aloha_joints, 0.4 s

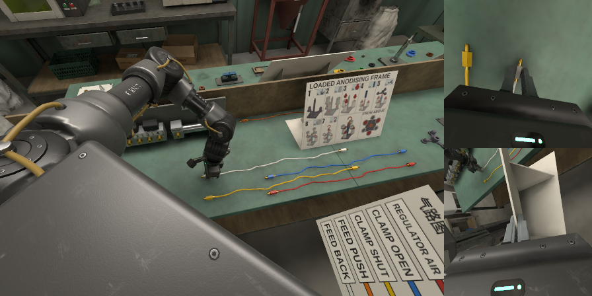R joints 86 93 -83 130 -64 29 104, 330 -375 320, 6 62 -79, 53 -69 -50, 3. L joints 76 29 -125 101 -63 -14 116, 383 290 14, -16 16 -97, 72 70 0, 15. Torso joints 873. Base. Head 33 55. Camera 111 39 737, 48 31 -82, 54 -84 0
[1.326, 0.513, -2.179, 1.762, -1.100, -0.240, 2.031, 0.14, 1.496, 1.618, -1.440, 2.270, -1.109, 0.504, 1.822, 0.03, 0.873, 0.000, 0.000, 0.000, 0.574, 0.961]

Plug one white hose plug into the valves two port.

[1.360, 0.534, -2.167, 1.819, -1.128, -0.236, 2.055, 0.00, 1.496, 1.621, -1.440, 2.270, -1.108, 0.510, 1.822, 0.00, 0.873, 0.000, 0.000, 0.000, 0.573, 0.961]
